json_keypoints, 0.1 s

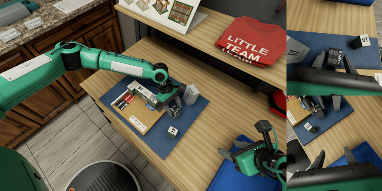R 603 -286 174, 19 41 -89, 91 -42 0, 58. L 647 -38 66, -5 -55 -83, -100 10 0, 57. Base. Camera 344 -157 691, 35 39 -85, 69 -72 -5
{"right": {"points": [579.4, -335.7, 281.2, 567.2, -269.7, 174.3, 638.0, -302.7, 174.4]}, "left": {"points": [653.8, 28.1, 166.2, 609.2, -34.6, 66.4, 685.4, -41.9, 66.3]}, "base": [0.0, 0.0, 0.000]}

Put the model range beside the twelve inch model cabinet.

{"right": {"points": [579.3, -335.5, 281.4, 567.2, -269.6, 174.5, 637.9, -302.5, 174.6]}, "left": {"points": [652.8, 23.1, 158.1, 608.5, -39.6, 58.3, 684.7, -46.8, 58.3]}, "base": [-0.1, 0.0, 0.000]}
